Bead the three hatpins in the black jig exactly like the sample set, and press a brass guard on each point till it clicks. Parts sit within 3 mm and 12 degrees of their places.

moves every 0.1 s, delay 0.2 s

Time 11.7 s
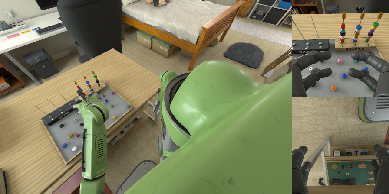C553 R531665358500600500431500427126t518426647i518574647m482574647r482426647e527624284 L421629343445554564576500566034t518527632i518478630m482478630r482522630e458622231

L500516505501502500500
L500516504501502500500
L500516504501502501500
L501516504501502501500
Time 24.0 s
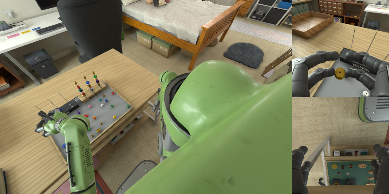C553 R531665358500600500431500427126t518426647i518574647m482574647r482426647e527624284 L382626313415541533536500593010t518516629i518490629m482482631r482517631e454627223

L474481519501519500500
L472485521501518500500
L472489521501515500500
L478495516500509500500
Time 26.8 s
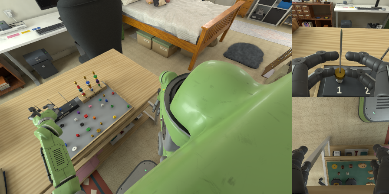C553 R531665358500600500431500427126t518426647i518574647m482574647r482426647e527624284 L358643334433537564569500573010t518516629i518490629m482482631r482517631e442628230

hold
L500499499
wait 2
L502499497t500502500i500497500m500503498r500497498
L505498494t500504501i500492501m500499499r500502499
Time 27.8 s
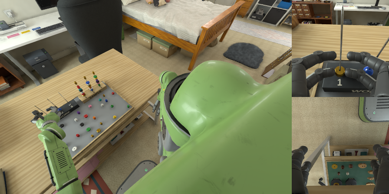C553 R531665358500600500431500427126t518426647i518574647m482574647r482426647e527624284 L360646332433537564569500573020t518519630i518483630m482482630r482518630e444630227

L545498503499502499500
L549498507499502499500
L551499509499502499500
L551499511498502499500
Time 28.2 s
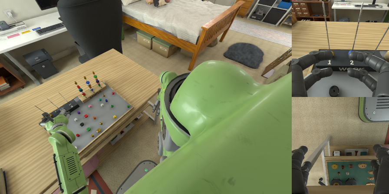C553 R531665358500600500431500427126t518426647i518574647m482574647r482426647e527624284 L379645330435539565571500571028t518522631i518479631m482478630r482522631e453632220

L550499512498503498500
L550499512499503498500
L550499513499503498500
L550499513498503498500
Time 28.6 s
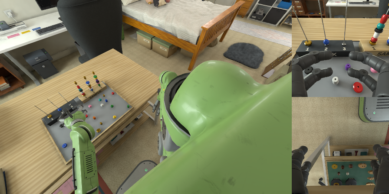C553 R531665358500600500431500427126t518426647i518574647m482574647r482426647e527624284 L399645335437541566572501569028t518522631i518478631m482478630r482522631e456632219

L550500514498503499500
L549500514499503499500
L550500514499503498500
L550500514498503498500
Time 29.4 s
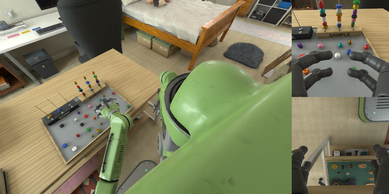C553 R531665358500600500431500427126t518426647i518574647m482574647r482426647e527624284 L443645347444547568578501563028t518522631i518478631m482478630r482522631e464629230

L544505513499502499500
L538507511499502499500
L525507506
L513507503500501499500
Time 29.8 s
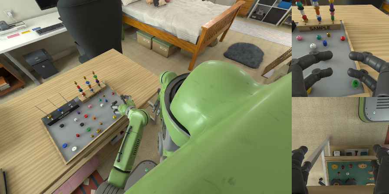C553 R531665358500600500431500427126t518426647i518574647m482574647r482426647e526624284 L464648354447549569579501561028t518522631i518478631m482478630r482522631e471626238

L505505500
hold
hold
hold
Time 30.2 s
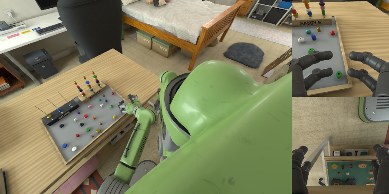C553 R531665358500600500431500427126t518426647i518574647m482574647r482426647e526624284 L471651356448550569580500560028t518522631i518478631m482478630r482522631e474624241

hold
L498505499t500496500i500503500m500503500r500497500
L497512499t500494500i500505500m500508500r500495500
L498512499i500505500m500505500r500495500
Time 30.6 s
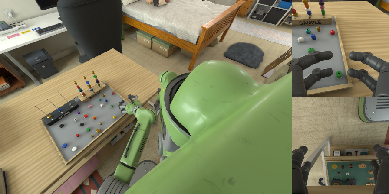C553 R531665358500600500431500427126t518426647i518574647m482574647r482426647e526624284 L471651356448550570580500560028t518522631i518479631m482478630r482522631e474624241

L499509499t500496500i500505500m500505500r500495500
Li500505500m500505500r500495500
Lt500498500i500504500r500495500
Lt500497500i500503500
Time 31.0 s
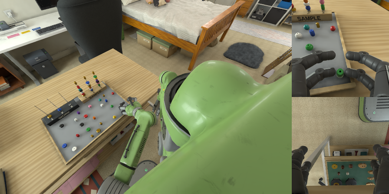C553 R531665358500600500431500427126t518426647i518574647m482574647r482426647e526624284 L471656356448550570580500560016t518516631i518484631m482484630r482516631e474625241

Lt500500499i500502499m500502499r500498499
Lt500500499i500503498m500504498r500496498
Lr500496497
Lt500500499
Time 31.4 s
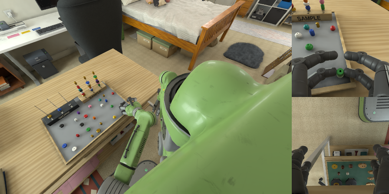C553 R531665358500600500431500427126t518426647i518574647m482574647r482426647e526624284 L471656356448550570580500560010t518514630i518488630m482486631r482514631e474625241

hold
hold
L500497498
L500492498
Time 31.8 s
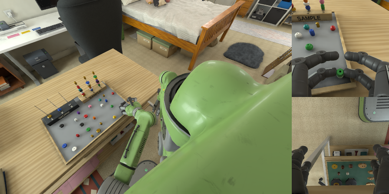C553 R531665358500600500431500427126t518426647i518574647m482574647r482426647e526624284 L471656356448550570580500560009t518514629i518490629m482487631r482514630e474625241

L497480498
L492467498500499500500
L480463496
L468463493500498500500
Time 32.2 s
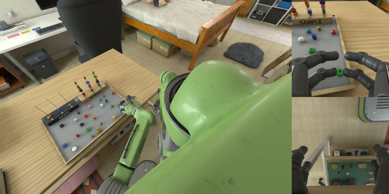C553 R531665358500600500431500427126t518426647i518574647m482574647r482426647e526624284 L469648356448550569580500560009t518514629i518490629m482487631r482514630e473624241

L460466492500497500500
L456471492500497500500
L454475492500497500500
L454477492500496501500
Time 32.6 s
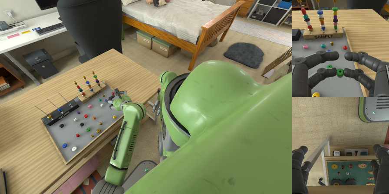C553 R531665358500600500431500427126t518426647i518574647m482574647r482426647e527624284 L455635354446550568578500562009t518514629i518490629m482487631r482514630e470623239

L452479492500496501500
L451480492500496500500
L450482493500497500500
L450484494501497501500
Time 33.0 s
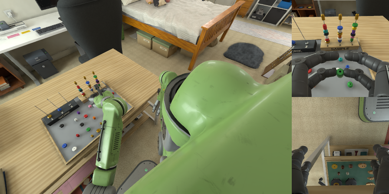C553 R531665358500600500431500427126t518426647i518574647m482574647r482426647e527624284 L434626350443550565575500566009t518514629i518490629m482487631r482514630e463622238

L450485494501496501500
L450486495500496500500
L449488497500497500500
L450490499500498500500
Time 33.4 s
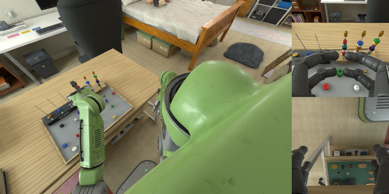C553 R531665358500600500431500427126t518426647i518574647m482574647r482426647e527624284 L411619348440550562572500570009t518514629i518490629m482487631r482514630e457620239

L453492502500498500500
L459494505
L470497506
L483498505501499500500
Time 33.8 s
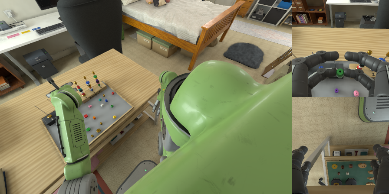C553 R531665358500600500431500427126t518426647i518574647m482574647r482426647e527624284 L390615349438550560570500572009t518514629i518490629m482487631r482514630e449617244

L493499502
L498499500
hold
hold
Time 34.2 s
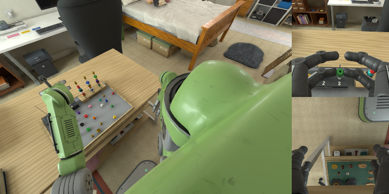C553 R531665358500600500431500427126t518426647i518574647m482574647r482426647e527624284 L383615352437550560569500572009t518514629i518490629m482487631r482514630e445615247

L496500503
L491500508
L490500509
L491500507
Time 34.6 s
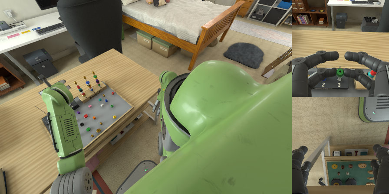C553 R531665358500600500431500427126t518426647i518574647m482574647r482426647e527624284 L381615354437550560569500572009t518514629i518490629m482487631r482514630e444614249

L494501504
L497502501
L499502499
L500502498
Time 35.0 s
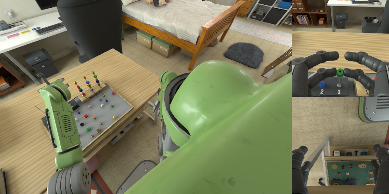C553 R531665358500600500431500427126t518426647i518574647m482574647r482426647e527624284 L378616356437550560569500572009t518514629i518490629m482487631r482514630e442612251

L500503498
L500504499500500501500
L501510499501500502500
L501517498503500503500
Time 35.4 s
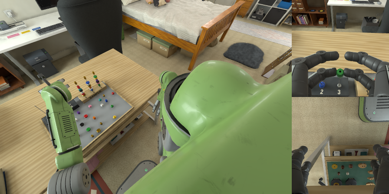C553 R531665358500600500431500427126t518426647i518574647m482574647r482426647e527624284 L378617356437550560569500572009t518514629i518490629m482487631r482514630e442613251

L500525498503500503500
L500532498
L501536498
L500536499
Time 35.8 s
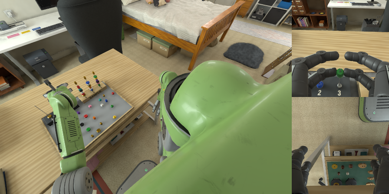C553 R531665358500600500431500427126t518426647i518574647m482574647r482426647e527624284 L378626356435546561569500572009t518514629i518490629m482487631r482514630e443617248

L500533499
L500528499
L500520498
L500512498
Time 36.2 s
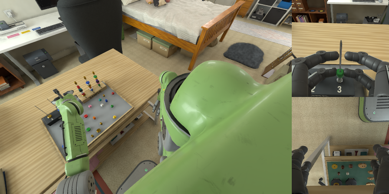C553 R531665358500600500431500427126t518426647i518574647m482574647r482426647e527624284 L378642356435546561569500573009t518514629i518490629m482487631r482514630e444622246

hold
hold
hold
hold
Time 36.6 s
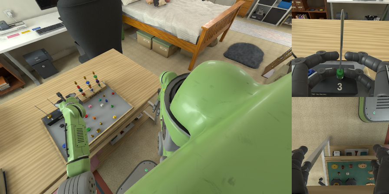C553 R531665358500600500431500427126t518426647i518574647m482574647r482426647e527624284 L378646356435546561569500572009t518514629i518490629m482487631r482514630e445623245

L502499497m500503498
L505499494t500502501i500497501m500500499r500500499
L512498488t500507501i500491501m500494499r500506500
L519497485t500510502i500487502m500490500r500510501
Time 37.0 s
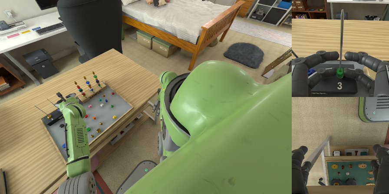C553 R531665358500600500431500427126t518426647i518574647m482574647r482426647e527624284 L379646356435546561569500572009t518514629i518490629m482487631r482514630e445623245

L528496491i500488501m500490501r500510501
L536497501
L543498513500500499500t500501500
L546498521499500499500i500499500
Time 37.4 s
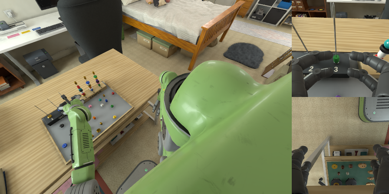C553 R531665358500600500431500427126t518426647i518574647m482574647r482426647e527624284 L389645352436546561569500572030t518524631i518477631m482478631r482523631e449626240

L546498525499500499500m500499500
L546498526499500499500
L545499527
L544500528499500499500
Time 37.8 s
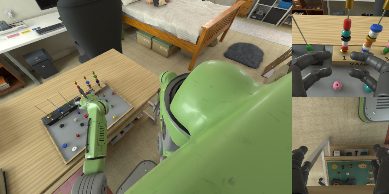C553 R531665358500600500431500427126t518426647i518574647m482574647r482426647e527624284 L409645361436547561569500573033t518524631i518475631m482476631r482524631e455624245

L544502529499500498500
L542503529
L538506526
L532508522
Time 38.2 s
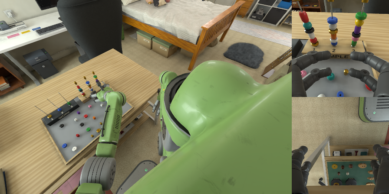C553 R531665358500600500431500427126t518426647i518574647m482574647r482426647e527624284 L428646374436549559568500573033t518524631i518475631m482476631r482524631e462616258

L521509514499500499500
L511508506
L504505501500501499500
hold
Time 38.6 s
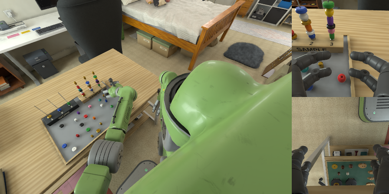C554 R531665358500600500431500427126t518426647i518574647m482574647r482426647e526624284 L440650383436550559568501573033t518524631i518475631m482476631r482524631e468607270

hold
hold
hold
hold
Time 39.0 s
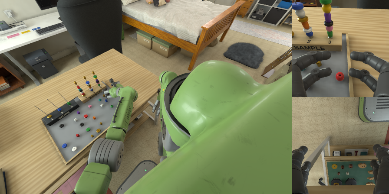C553 R531665358500600500431500427126t518426647i518574647m482574647r482426647e527624284 L441651383437550559569500573033t518524631i518475631m482476631r482524631e469606271

hold
L500498499
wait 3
L500506498t500495500i500506500m500505500r500495500
L500513497i500510500
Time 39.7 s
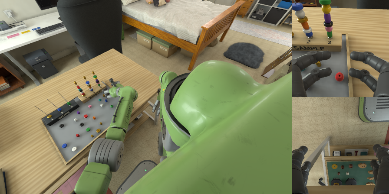C553 R531665358500600500431500427126t518426647i518574647m482574647r482426647e527624284 L441651383437550559569500573033t518524631i518475631m482476631r482524631e469606271

L500513497i500505500m500505500r500495500
L501509499t500497500i500505500m500505500r500495500
Li500503500m500505500r500495500
L500501498t500497500m500505500
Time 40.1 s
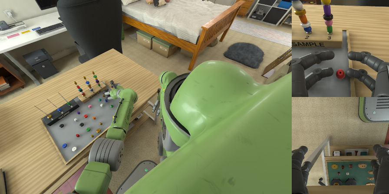C554 R531665358500600500431500427126t518426647i518574647m482574647r482426647e527624284 L441655383437550559569500573021t518520631i518482631m482480631r482520631e469606271

Lt500497500m500503500r500497500
Lt500500499i500502499m500502499r500498499
Lt500500498i500504498m500504498r500496498
hold
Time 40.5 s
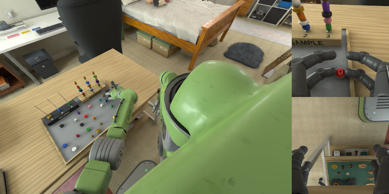C553 R531665358500600500431500427126t518426647i518574647m482574647r482426647e526624284 L441656383437550559569500573016t518517631i518485631m482485631r482517631e469606272

Lt500498499i500504499m500505498r500494498
hold
L500499498
L500497498t500499502i500496502m500500501r500499501
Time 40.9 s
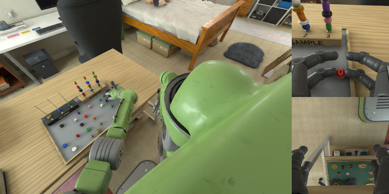C553 R531665358500600500431500427126t518426647i518574647m482574647r482426647e526624284 L441656383437550559569500573012t518516629i518489629m482486630r482516630e469606272

L499492498
L496479496t500500501r500498500
L492468492
L484464485
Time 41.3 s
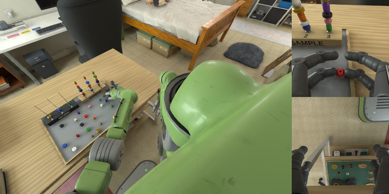C554 R531665358500600500431500427126t518426647i518574647m482574647r482426647e527624284 L441655383437550559569500573011t518515631i518488630m482485631r482516631e469606271

L474465478m500501499r500497499
L468470474
L465473472m500501498r500497498e485516477
L464477471
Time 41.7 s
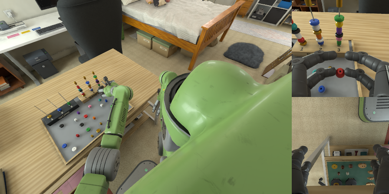C553 R531665358500600500431500427126t518426647i518574647m482574647r482426647e526624284 L434641377437550560569500572013t518515631i518486631m482485632r482516631e465611263

L463479471m500502498
L462480470
L462483469m500503499
L461484470
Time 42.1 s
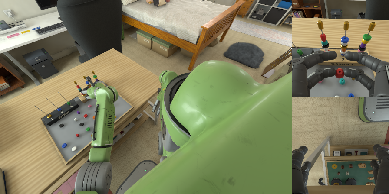C553 R531665358500600500432500427126t518426647i518574647m482574647r482426647e527624284 L418630365438550560569500572013t518515631i518486631m482484630r482515631e459617253

L461484470
L461485470m500503500
L461487470m500504500
L460488471m500504499
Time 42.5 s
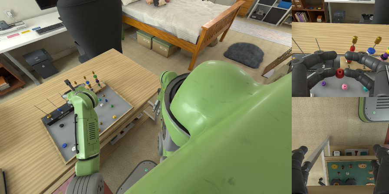C553 R531665358500600500431500427126t518426647i518574647m482574647r482426647e527624284 L401623353437550560569500572013t518515631i518486631m482484630r482515631e452619244

L459488471
L459489472
L459490473
L462493477500500500500r500497499
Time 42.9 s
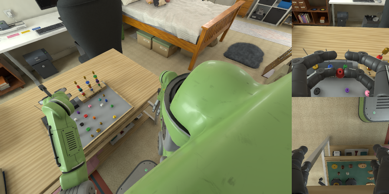C553 R531665358500600500431500427126t518426647i518574647m482574647r482426647e527624284 L383618340437550560569500572013t518515631i518486631m482485631r482515631e447620238

L466494482
L476496490m500504498
L485499496r500496498
L493500499
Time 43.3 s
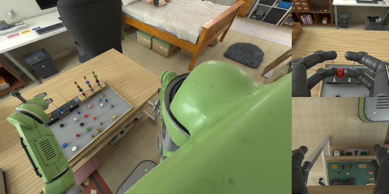C553 R531665358500600500431500427126t518426647i518574647m482574647r482426647e527624284 L367614331438550560569500572013t518515631i518486631m482485631r482515631e441619235

hold
hold
hold
hold
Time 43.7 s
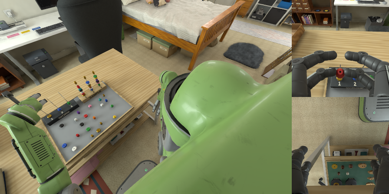C553 R531665358500600500431500427126t518426647i518574647m482574647r482426647e527624284 L362614330437550560569500572013t518515631i518486631m482485631r482515631e439619236

hold
L501500499
Lr500495498
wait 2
L495499503
L491500508
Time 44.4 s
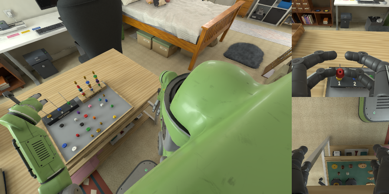C553 R531665358500600500431500427126t518426647i518574647m482574647r482426647e527624284 L363614330437550560569500572013t518515631i518486631m482485631r482515631e439619235

L490501509
L491501507
L494500504
L498502501
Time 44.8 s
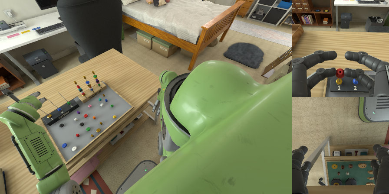C553 R531665358500600500431500427126t518426647i518574647m482574647r482426647e527624284 L359615334437550559569500573013t518515631i518486631m482485631r482515631e436617239

L500502499m500504498
L500502499
L500503499
L500504499501500501500
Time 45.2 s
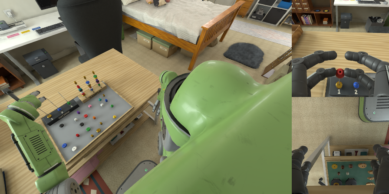C553 R531665358500600500431500427126t518426647i518574647m482574647r482426647e527624284 L358616335437550560569500572013t518515631i518486631m482485631r482515631e436617239

L501507498502500503500
L501512498504500504500
L501521498505500505500r500495498
L501528498505500505500
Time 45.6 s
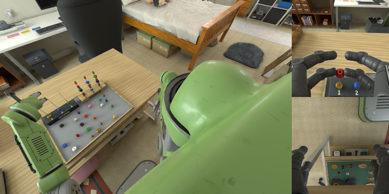C553 R531665358500600500431500427126t518426647i518574647m482574647r482426647e527624284 L358618335436548560569501573013t518515631i518486631m482485631r482515631e437619238

L501533498
L501535499
L500533499
L500528499
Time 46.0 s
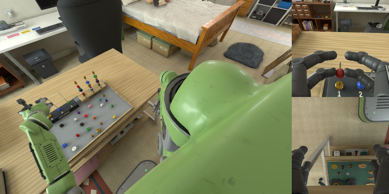C553 R531665358500600500431500427126t518426647i518574647m482574647r482426647e527624284 L358629334434541563569500573013t518515631i518486631m482485631r482515631e440625233

L501520499
L501512499m500501500r500500501
Lm500498501r500503501
Lm500498501r500503501
